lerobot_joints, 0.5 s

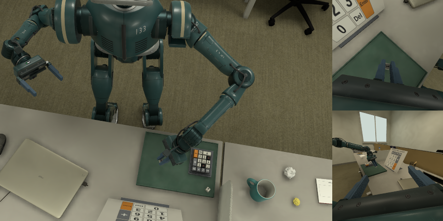R joints -44 27 57 141 -54 60 -72, 284 -285 1016, 68 73 -7, 72 -65 25, 110. L joints 75 50 -89 95 -85 52 -30, 518 159 822, 19 -49 -85, -93 -37 0, 14. Torso joints 335. Base. Camera 889 55 2117, -42 9 -90, 2 100 9
{"right_j1.pos": -44.3, "right_j2.pos": 27.3, "right_j3.pos": 57.1, "right_j4.pos": 141.4, "right_j5.pos": -53.6, "right_j6.pos": 59.8, "right_j7.pos": -71.9, "right_grip.pos": 100, "left_j1.pos": 74.8, "left_j2.pos": 50.5, "left_j3.pos": -89.1, "left_j4.pos": 94.7, "left_j5.pos": -85.2, "left_j6.pos": 51.5, "left_j7.pos": -30.0, "left_grip.pos": 12, "t1.pos": 335.2, "forward.pos": 0.0, "left.pos": 0.0, "turn_left.pos": 0.0}

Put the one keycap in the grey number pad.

{"right_j1.pos": -44.3, "right_j2.pos": 27.3, "right_j3.pos": 57.1, "right_j4.pos": 141.4, "right_j5.pos": -53.7, "right_j6.pos": 59.7, "right_j7.pos": -71.9, "right_grip.pos": 100, "left_j1.pos": 75.4, "left_j2.pos": 56.8, "left_j3.pos": -91.1, "left_j4.pos": 104.3, "left_j5.pos": -103.0, "left_j6.pos": 47.4, "left_j7.pos": 2.8, "left_grip.pos": 9, "t1.pos": 335.2, "forward.pos": -0.1, "left.pos": 0.1, "turn_left.pos": 0.0}
